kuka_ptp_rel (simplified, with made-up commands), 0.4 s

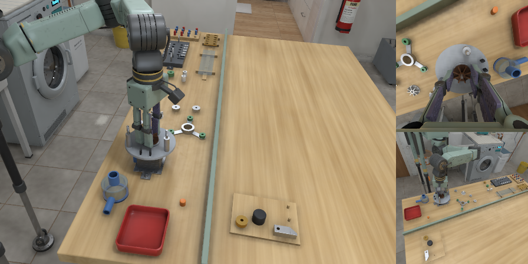R joints -24 105 79 105 73 97 -46, 632 -239 942, 0 0 -100, -61 -79 0, 36. Torso joints 618. Camera 617 -852 1413, 17 78 -60, 98 -16 6

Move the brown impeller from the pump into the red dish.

PTP_REL {A1 0.28, A2 2.33, A3 -2.53, A4 -2.05, A5 -2.64, A6 2.30, A7 0.59}
GRIP(0.0)
